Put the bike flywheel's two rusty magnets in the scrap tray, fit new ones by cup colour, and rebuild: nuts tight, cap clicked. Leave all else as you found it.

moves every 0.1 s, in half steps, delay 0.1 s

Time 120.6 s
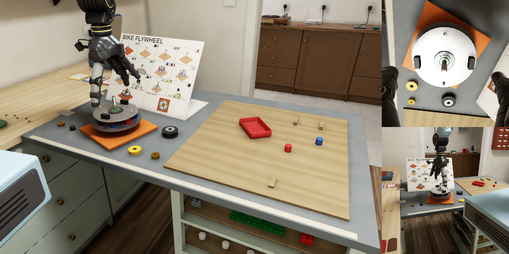C529 R430582467501600502534498594152t500409676i530622659m500590678r470622659e415429387

R500528500500496500500t500502501i500502498m500497501
R500540500500496500500t500507503i500500499m500489504r500501499
R501546502500496500500t500502500i500503497m500499500r500504497
R500542500t500503501i500503497m500494502r500503497
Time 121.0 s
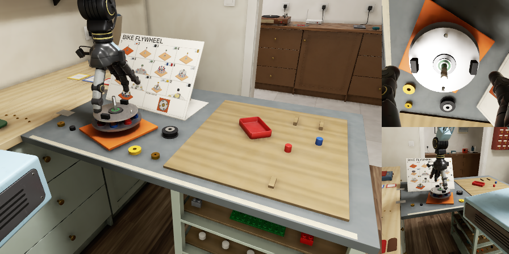C529 R430588467501600501531499595148t500412677i530620661m500583680r470621661e415431390

R500538500t500507502i500501499m500488502r500499500
R500524500t500498498i500505495m500503498r500502498
R500510500t500501500i500505495m500501500r500501499
Rt500496498i500505496m500510497r500503497
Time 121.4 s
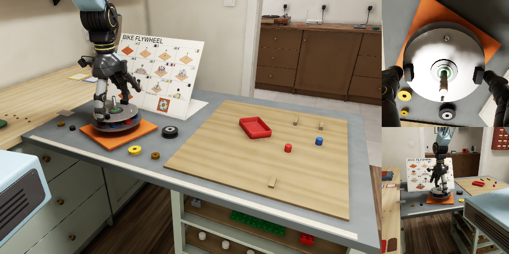C529 R430595467501600501531499595140t500415678i530618663m500578680r470622659e416435395

Ri500505496
Rt500499499i500506495
Rt500503499m500499499
Rt500507499m500494499
